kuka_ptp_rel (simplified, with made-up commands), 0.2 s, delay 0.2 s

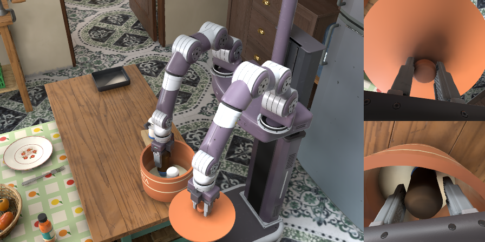R joints -27 47 25 84 0 24 -96, 439 1 99, 0 0 -100, -84 -55 0, 61. L joints 24 32 20 91 0 37 0, 445 360 216, -1 0 -100, -41 91 0, 35. Torso joints 810. Base. Camera 846 1042 1290, -32 -68 -66, -91 42 1

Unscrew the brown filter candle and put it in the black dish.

R: PTP_REL {A1 -0.05, A2 -0.11, A3 0.09, A4 0.11, A5 0.05, A6 -0.04, A7 5.23}
R: GRIP(21.3)
L: PTP_REL {A1 0.01, A2 -0.06, A3 0.02, A4 0.06, A5 0.01, A6 -0.04, A7 -0.02}
L: GRIP(0.0)
